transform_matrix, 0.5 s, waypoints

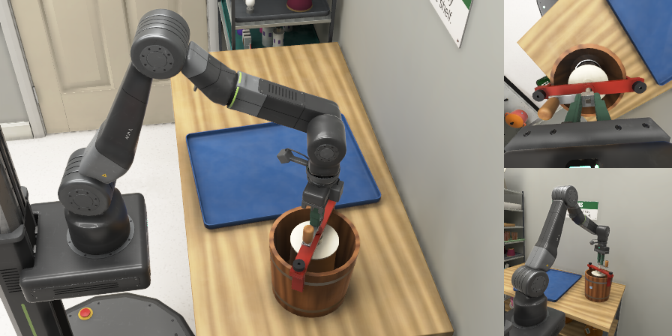R 556 -171 1064, 0 0 -100, 52 85 0, 22. Base. Camera 255 -1119 2204, 11 69 -71, 99 -15 1
matrix: -0.854 0.521 -0.004 0.556 0.521 0.854 -0.002 -0.171 0.003 -0.004 -1.000 1.064; gripper: 0.022
base: 0.000 0.000 0.000

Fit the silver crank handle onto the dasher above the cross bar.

matrix: -0.854 0.520 0.000 0.555 0.520 0.854 -0.001 -0.169 -0.001 -0.001 -1.000 1.064; gripper: 0.000
